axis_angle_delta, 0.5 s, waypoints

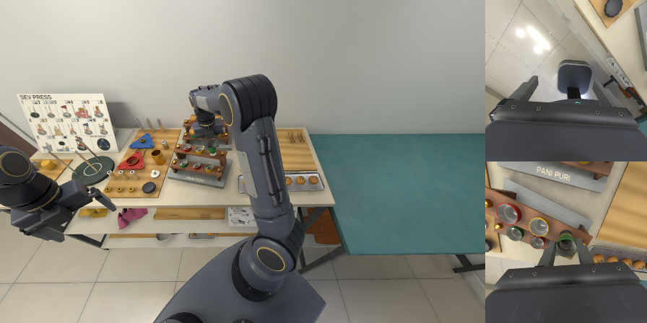R 525 -298 157, -1 0 -100, -39 -92 0, 40. L 420 148 250, 0 0 -100, 0 -100 0, 110. Base. Head -41 50. Camera 31 -51 687, 48 -42 -77, -66 -75 0

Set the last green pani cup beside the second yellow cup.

right position: 0.2 0.0 -2.3; rotation: 0.60 0.80 0.01 0.5; gripper: 3.6
left position: 0.0 0.0 0.0; rotation: -0.72 -0.69 0.03 0.1
base: 0.0 0.0 0.0
